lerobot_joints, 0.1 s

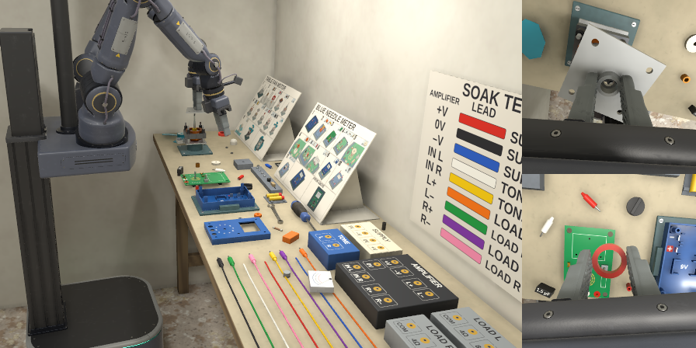R joints -3 18 -4 120 -34 29 19, 438 -230 193, 27 3 -96, 10 -100 0, 35. L joints -16 32 -7 104 -21 49 29, 451 159 187, 0 0 -100, 10 -100 0, 23. Torso joints 575. Base. Camera -75 -1843 646, 35 87 -34, 93 -36 3
{"right_j1.pos": -2.9, "right_j2.pos": 18.3, "right_j3.pos": -4.3, "right_j4.pos": 119.6, "right_j5.pos": -34.1, "right_j6.pos": 29.4, "right_j7.pos": 18.6, "right_grip.pos": 32, "left_j1.pos": -15.7, "left_j2.pos": 31.7, "left_j3.pos": -7.3, "left_j4.pos": 104.2, "left_j5.pos": -21.2, "left_j6.pos": 49.4, "left_j7.pos": 29.4, "left_grip.pos": 21, "t1.pos": 575.2, "forward.pos": 0.0, "left.pos": 0.0, "turn_left.pos": 0.0}

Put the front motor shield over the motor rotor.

{"right_j1.pos": -2.8, "right_j2.pos": 18.3, "right_j3.pos": -4.3, "right_j4.pos": 119.7, "right_j5.pos": -34.1, "right_j6.pos": 29.4, "right_j7.pos": 18.6, "right_grip.pos": 1, "left_j1.pos": -16.7, "left_j2.pos": 32.5, "left_j3.pos": -9.3, "left_j4.pos": 103.2, "left_j5.pos": -19.8, "left_j6.pos": 49.3, "left_j7.pos": 35.8, "left_grip.pos": 0, "t1.pos": 575.3, "forward.pos": -0.1, "left.pos": 0.1, "turn_left.pos": 0.0}
